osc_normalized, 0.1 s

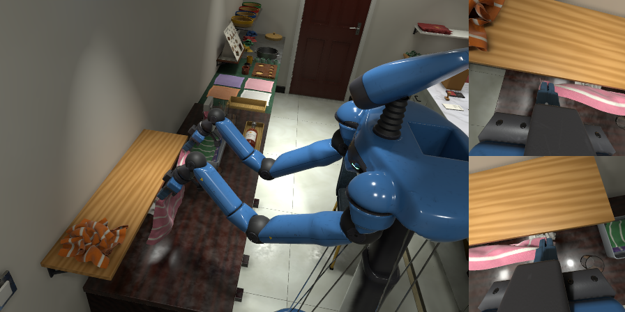R 738 -346 333, 59 0 -81, 0 -100 0, 2. L 739 -7 332, 59 0 -81, 0 -100 0, 2. Base. Camera 363 967 1247, 9 -82 -57, -98 -17 7

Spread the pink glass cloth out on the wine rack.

[-0.007, -0.001, -0.045, 0.000, 0.013, 0.000, 0.97, -0.003, 0.002, -0.044, 0.000, 0.013, 0.000, 0.92, 0.000, 0.000, 0.000]
